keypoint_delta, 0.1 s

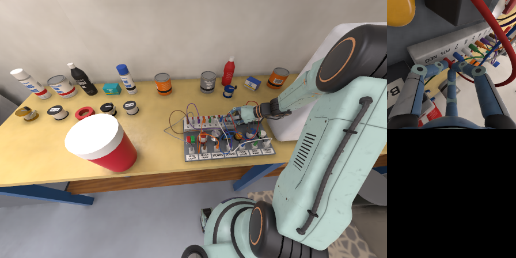R 199 561 471, -68 66 32, -59 -75 28, 7, tips 0 -16 147, 7 5 144, -7 5 144. Base. Head -5 55. Camera 639, 0 82 58, 100 0 0

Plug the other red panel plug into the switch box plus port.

R499503500518524491483480508t500495500i518510503m481510503 B500500500
